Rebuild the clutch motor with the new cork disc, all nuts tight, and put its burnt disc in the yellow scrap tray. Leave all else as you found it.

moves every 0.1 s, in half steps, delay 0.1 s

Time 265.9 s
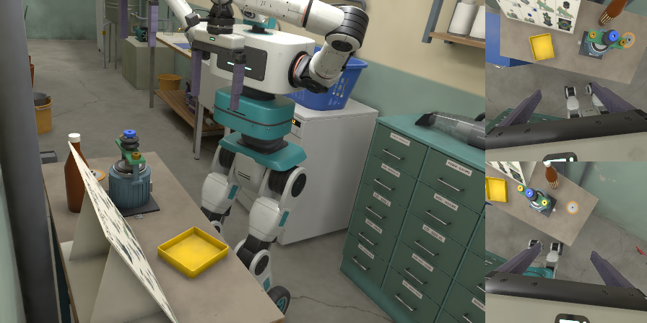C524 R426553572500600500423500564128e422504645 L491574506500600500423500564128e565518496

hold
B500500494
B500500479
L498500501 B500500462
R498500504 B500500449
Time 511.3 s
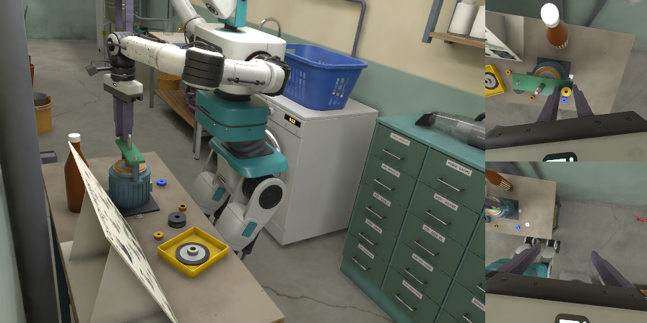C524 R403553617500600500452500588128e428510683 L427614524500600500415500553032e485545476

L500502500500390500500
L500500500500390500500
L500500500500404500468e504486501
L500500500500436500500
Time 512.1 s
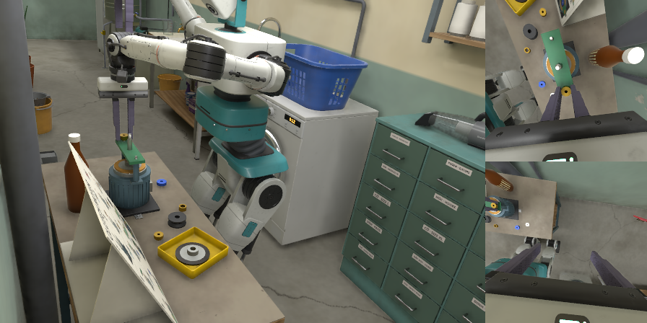C524 R403553617500600500452500588128e428510683 L428614524500600500408500461024e486542477

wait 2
L500500500500544500500
L500500500500588500500
L500500500502606501500e500510497
L500500500502608501500
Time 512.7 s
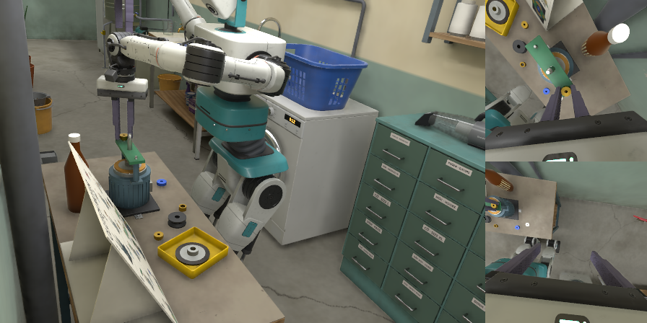C524 R403553617500600500452500588128e428510684 L428614524500600500401500514024e485544476

L500500500500610500500
L500500500500610500500
L500500500502608501500e502508497
L500500500500608500500
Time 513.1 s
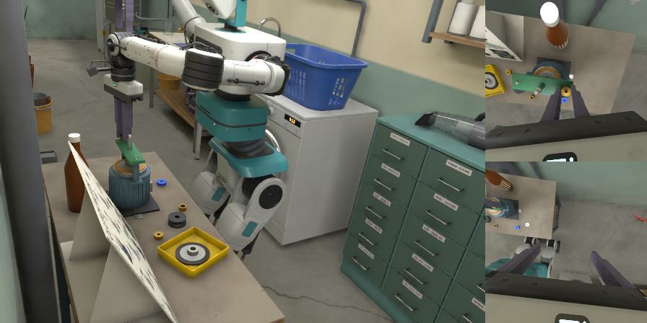C524 R403553617500600500452500588128e428510684 L428614524500600500435500576024e485546476

L500500500500610500500
L500500500503610500500e502508497
L500500500501610498500
L500500500500610500500
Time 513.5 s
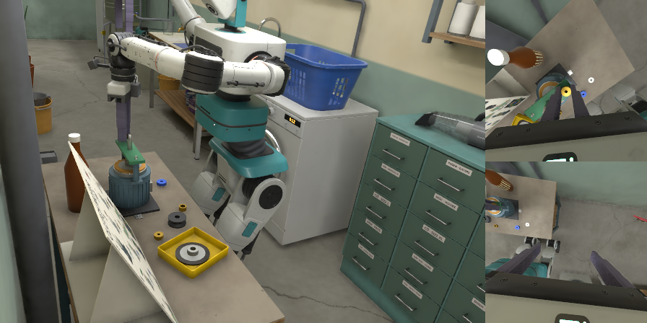C524 R403553617500600500452500588128e428510683 L428614524500600500513500599024e485548476

L500500500500610500500
L500500500501608498500e497506500
L500500500501608498500
L500500500501610498500
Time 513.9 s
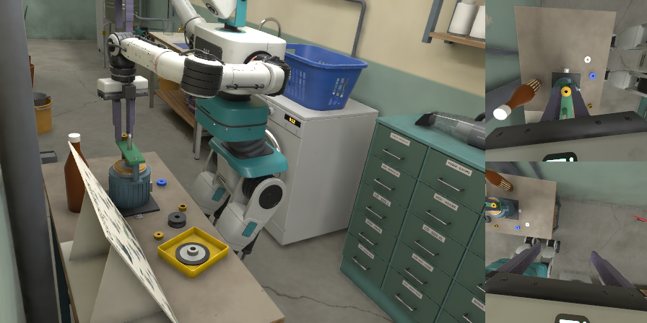C524 R404553617500600500452500588128e428510684 L428614524500600500587500548024e485550476

L500500500501610498500e501506498
L500500500501610498500
L500500500501610498500
L500500500500610500500e496508502
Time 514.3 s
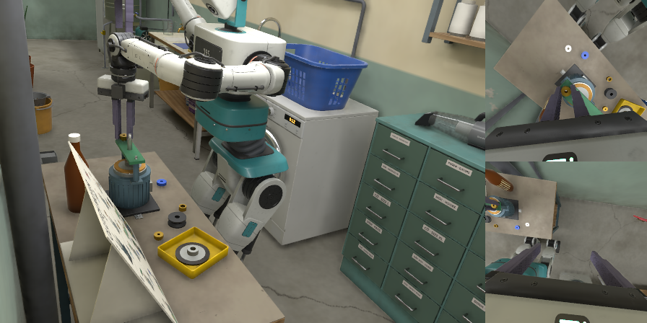C524 R403553617500600500452500588128e428510683 L428614524500600500597500477024e485552475

L500500500500608500500
L500500500500608500500e500500500
L500500500500610500500
L500500500500610500500
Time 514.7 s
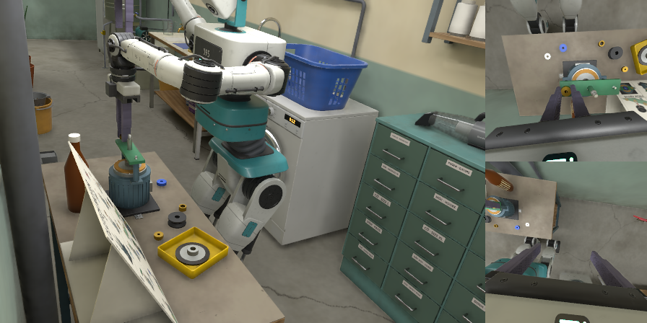C524 R403553617500600500452500588128e428510683 L428614524500600500539500408024e485553475

L500500500500610500500
L500500500500604500510
L500500500500574500509e500500500
L500500500500542500500
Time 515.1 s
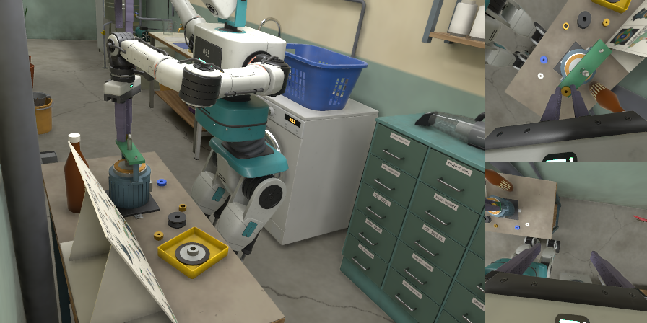C524 R403553617500600500452500588128e428510684 L428614524500600500473500404024e484555475

L500500500500518500500
L500500500500506500500
hold
hold
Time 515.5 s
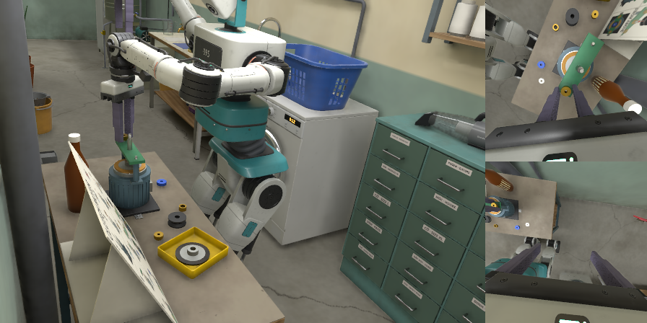C524 R403553617500600500452500588128e428510684 L428614524500600500460500408033e484555475

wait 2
L500500500500454500500
L500500500500408500500
L500500500500392500500e499492502
L500500500500390500500
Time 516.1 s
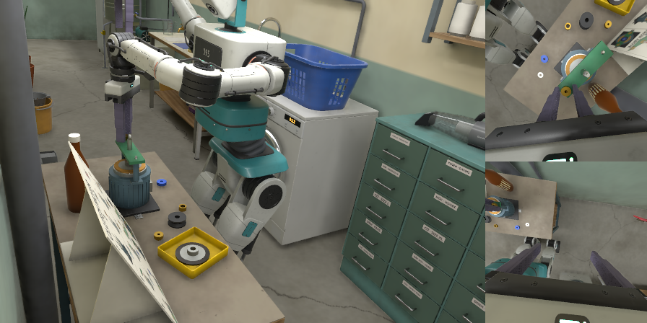C524 R403553617500600500452500588128e428510684 L428614524500600500494500400033e484555475

L500500500500390500500
L500502500500390500500e498492503
L500500500498390499500
L500498500500392500500
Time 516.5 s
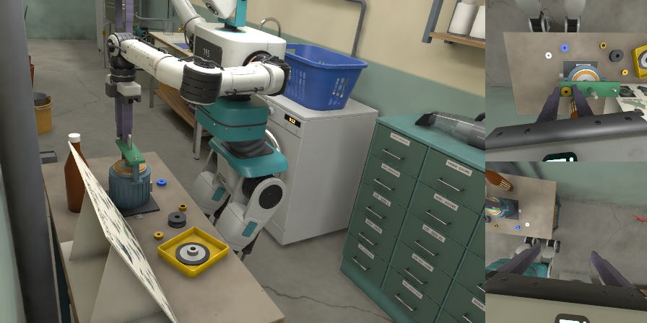C524 R403554617500600500452500588128e428510683 L428615524500600500577500436033e484553475

L500500500500392500500e503488500
L500500500500390500500
L500500500500390500500
L500500500500390500500
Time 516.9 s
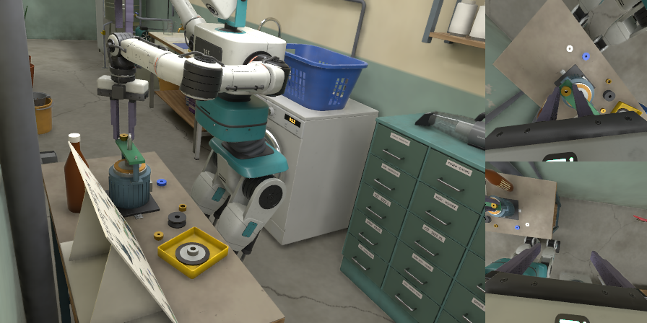C524 R403553617500600500452500588128e428510683 L427614524500600500599500514033e485551475

L500500500500390500500e503490500
L500500500500392500500
L500500500500392500500
L500500500500390500500e503490500
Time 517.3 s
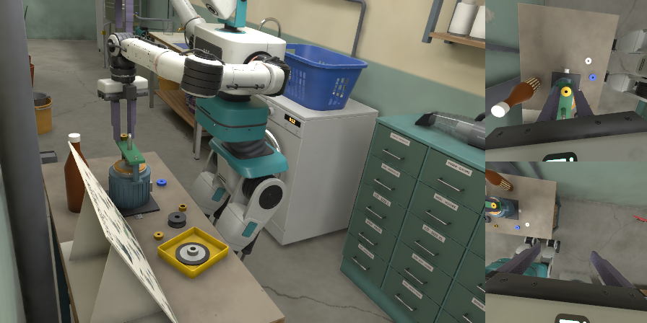C524 R403553617500600500452500588128e428510683 L428615524500600500565500576033e485550476

L500500500501390498500
L500500500501390498500
L500500500500390500500e502488501
L500500500500392500500
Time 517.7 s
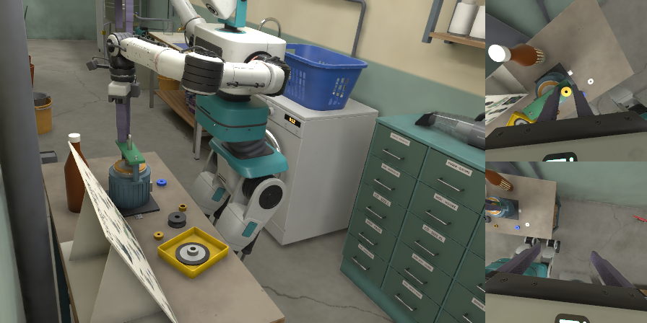C524 R403553617500600500452500588128e428510683 L427615524500600500476500597033e485547476

L500500500500392500500
L500500500500390500500e502488501
L500500500500390500500
L500500500500390500500
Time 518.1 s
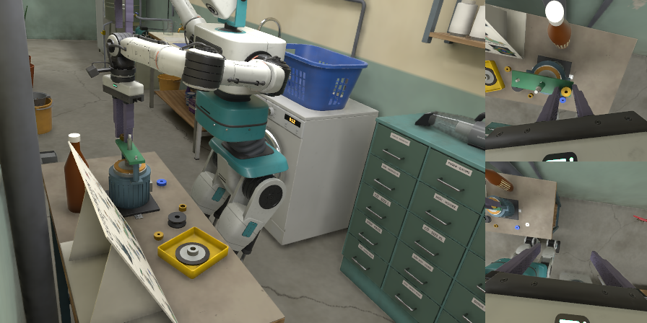C524 R403553617500600500452500588128e428510684 L427614524500600500412500548033e485545476

L500500500500390500500e500488503
L500500500500396500467
L500500500500426500500
L500500500500458500500
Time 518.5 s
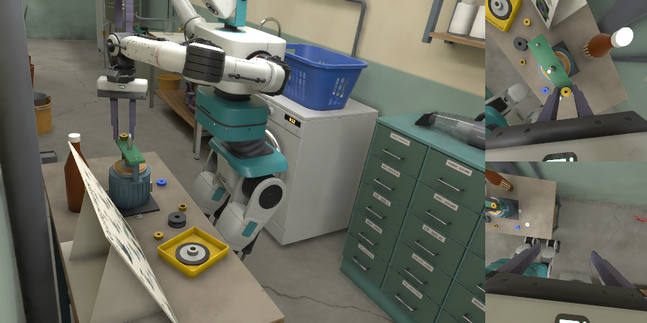C524 R403553617500600500452500588128e428510684 L427615524500600500404500472033e485543477

L500500500500482500500
hold
hold
hold
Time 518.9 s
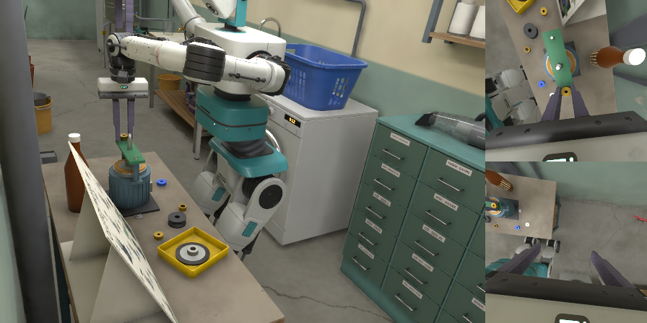C524 R403553617500600500452500588128e428510684 L428615524500600500408500460023e485543477

hold
L500500500500546500500
L500500500500592500500e501504498
L500500500500608500500
L500500500500608500500
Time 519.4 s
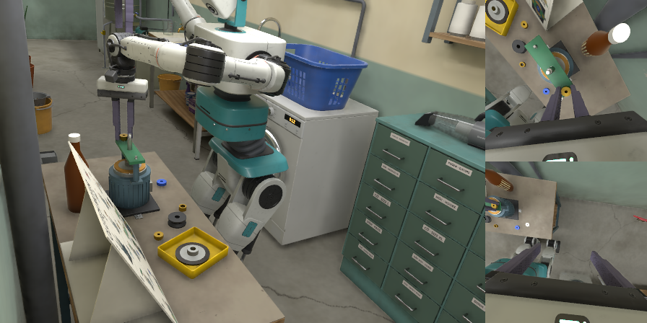C524 R403553617500600500452500588128e428510684 L428615524500600500400500504023e485544476

L500500500500608500500
L500500500500610500500e498510499
L500500500500610500500
L500500500500610500500
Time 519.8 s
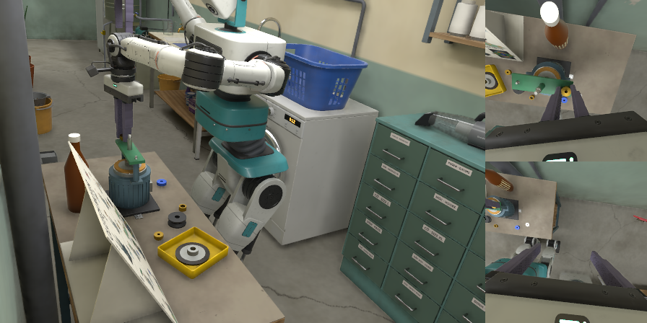C524 R403553617500600500452500588128e428510684 L428615524500600500435500576023e485546476

L500500500500610500500e501504498
L500500500500608500500
L500500500500608500500
L500500500501610498500
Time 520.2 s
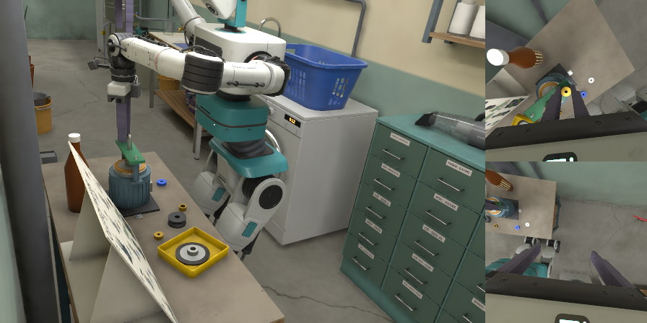C524 R403553617500600500452500588128e428510683 L428615524500600500523500597023e485549476

L500500500500610500500e497508500
L500500500500610500500
L500500500501610498500
L500500500500610500500e500502500
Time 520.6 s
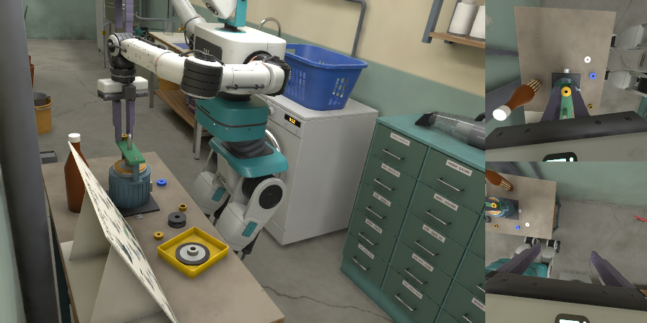C524 R403553617500600500452500588128e428510684 L428615524500600500582500557023e485550475

L500500500500610500500
L500500500501608498500
L500500500500608500500
L500500500500610500500e500502500
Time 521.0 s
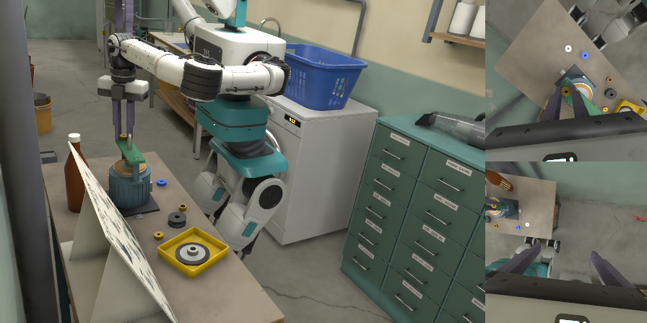C524 R403553617500600500452500588128e428510683 L428615524500600500595500468023e485553475

L500500500500610500500
L500500500500610500500
L500500500500610500500
L500500500500610500500e500500500
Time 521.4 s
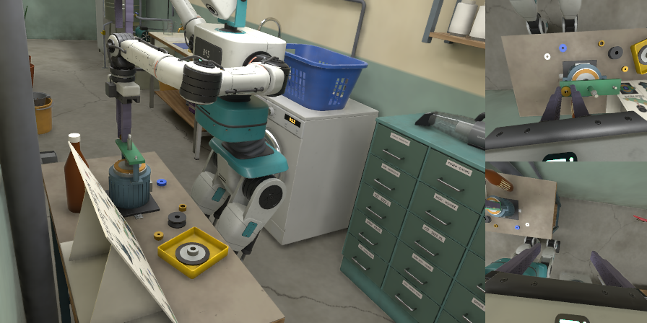C524 R403553617500600500452500588128e428510683 L428615524500600500549500413023e485554475

L500500500500610500500
L500500500500604500510
L500500500500574500500
L500500500500542500500
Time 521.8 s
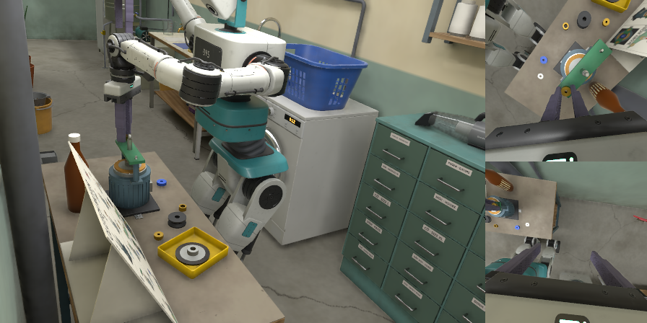C524 R403553617500600500452500588128e428510683 L428615524500600500469500405024e484555475

L500500500500518500500
hold
hold
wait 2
L500500500500454500500
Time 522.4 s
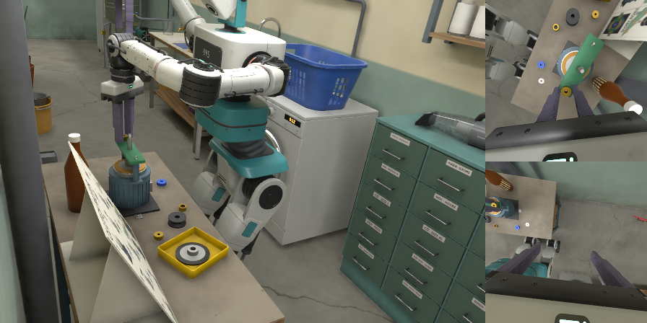C524 R403553617500600500452500588128e428510683 L428615524500600500461500408033e484555475

L500500500500408500500e499492502
L500500500500392500500
L500500500500392500500
L500500500500392500500e499494502
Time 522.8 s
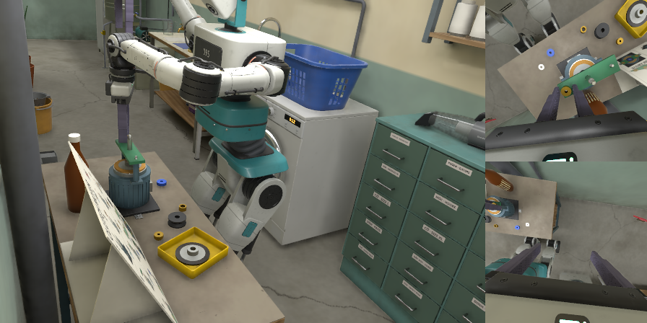C524 R403553617500600500452500588128e428510683 L428615524500600500535500406033e484554475

L500500500500390500500
L500500500500390500500e503488500
L500500500500390500500
L498500499500390500500
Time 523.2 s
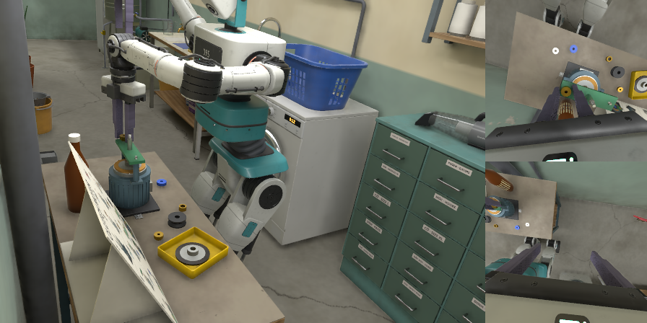C524 R403553617500600500452500588128e428510683 L427615524500600500593500463033e485552475

L500500500498392499500
L500500500498392499500e499490502
L500500500500390500500
L500500500500390500500
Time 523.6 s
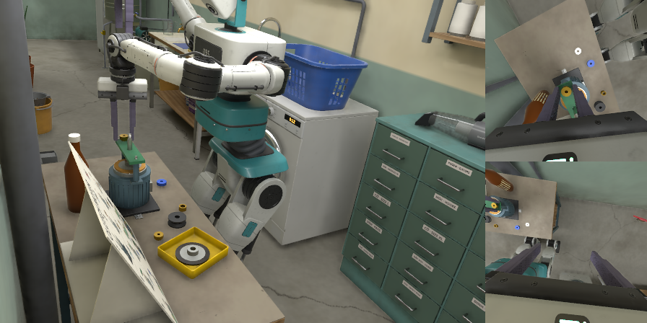C524 R403553617500600500452500588128e428510683 L427615524500600500594500534033e484551476

L500500500500390500500e503490500
L500500500500390500500
L500500500500390500500
L500500500500392500500e502488501
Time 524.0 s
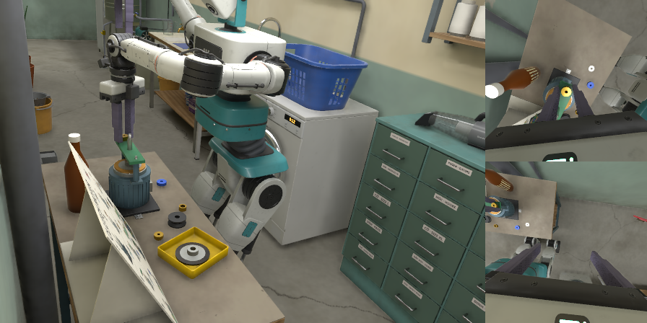C524 R403553617500600500452500588128e428510684 L427615524500600500528500596033e485550476

L500500500500392500500
L500500500500390500500
L500500500500390500500
L500500500500390500500e502488501
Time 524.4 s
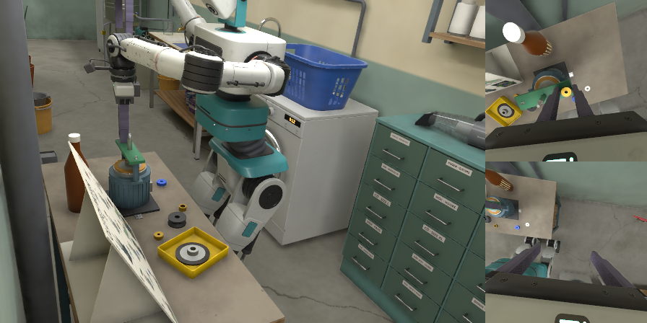C524 R403553617500600500452500588128e428510683 L427615524500600500448500585033e485548476

L500500500500390500500
L500498500500392500500
L500500500500392500500e506486499
L500500500500390500500
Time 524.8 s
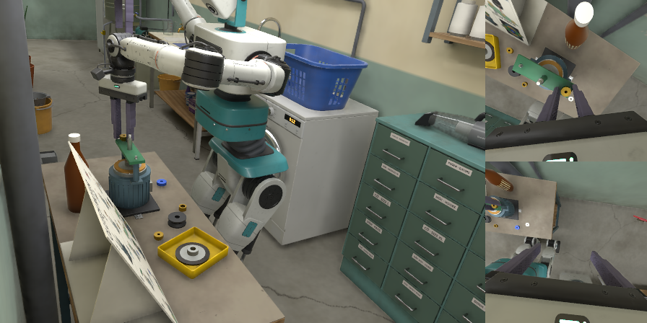C524 R403553617500600500452500588128e428510684 L427615524500600500404500529033e485546476

L502500501500396500467
L500500500500426500500
L500500500500458500500
L500500500500482500500
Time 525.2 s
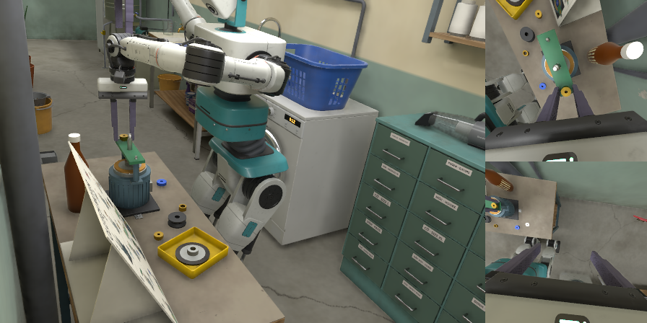C524 R403553617500600500452500588128e428510684 L427615524501600500406501465033e485544477

hold
hold
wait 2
L500500500502544501500e504498498
L500500500502590501500
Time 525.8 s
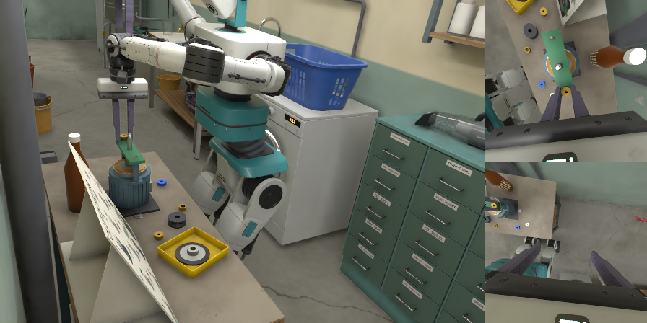C524 R403553617500600500452500588128e428510684 L428615524500600500404500473024e486543477

L500500500500608500500
L500500500500610500500
L500500500500610500500e498508499
L500500500502608501500
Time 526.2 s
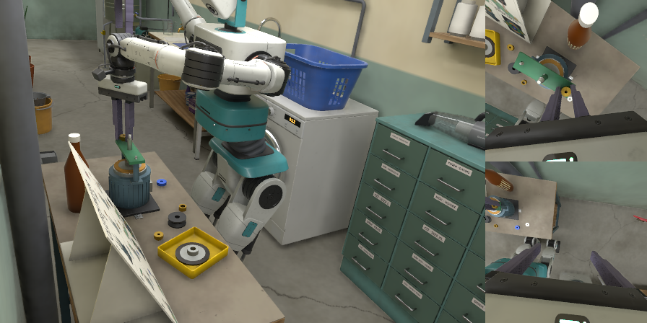C524 R403553617500600500452500588128e428510683 L428615524500600500415500553024e485546476

L500500500502608501500
L500500500502610501500
L500500500502610501500e501506498
L500500500502610501500
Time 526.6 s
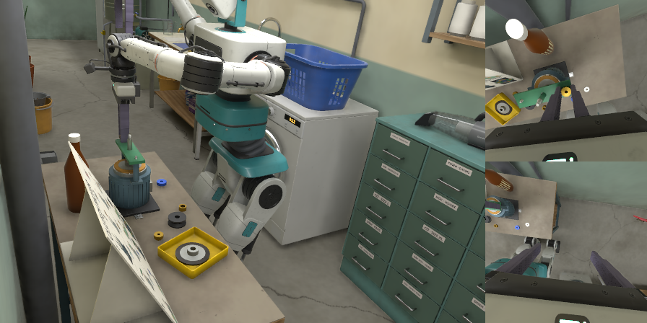C524 R403553617500600500452500588128e428510684 L427615524500600500472500596024e485548476

L500500500502610501500
L500500500503610500500
L500500500501608498500e502506497
L500500500501608498500
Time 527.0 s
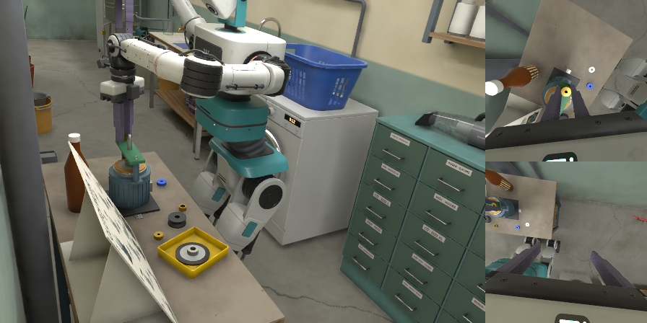C524 R403553617500600500452500588128e428510683 L427615524500600500552500585024e485550476

L500500500501610498500
L500500500501610498500e501504498
L500500500501610498500
L500500500501610498500
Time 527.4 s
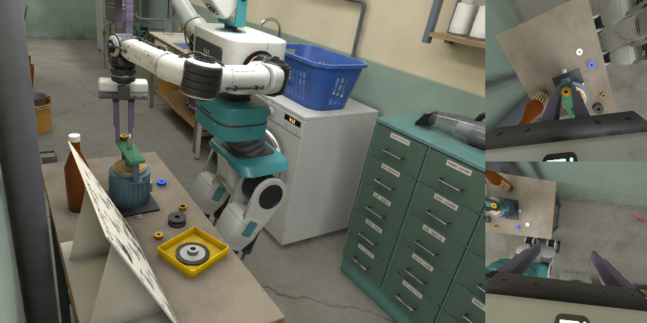C524 R403553617500600500452500588128e428510683 L428615524500600500598500519024e485551475

L500500500501610498500
L498500499501608498500e500502500
L498500499501608498500
L498500499500610500500
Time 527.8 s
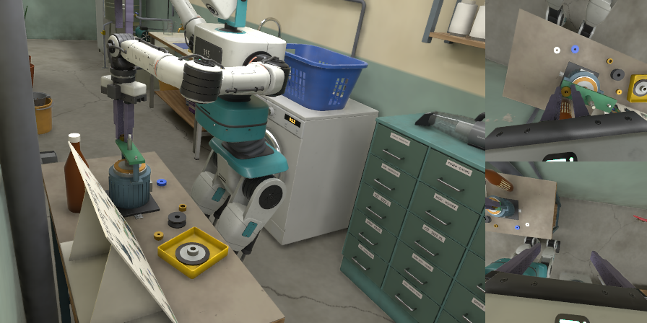C524 R404553617500600500452500588128e428510683 L428615524500600500573500432024e485553475

L498500499500610500500
L498500499500610500500e496504502
L498500499500610500500
L498500499500604500510
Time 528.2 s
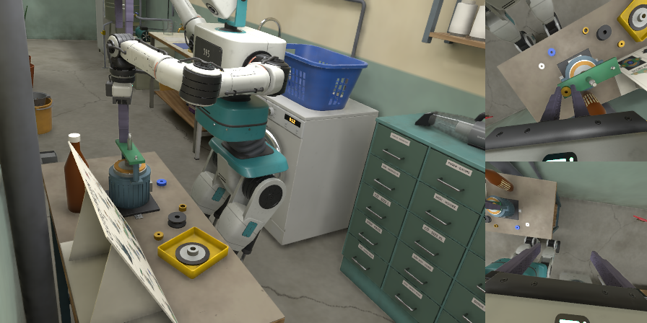C524 R404553617500600500452500588128e428510683 L428615524500600500509500400024e484555475

L498500499500574500509
L498500499500542500500e499496502
L498500499500518500500
hold
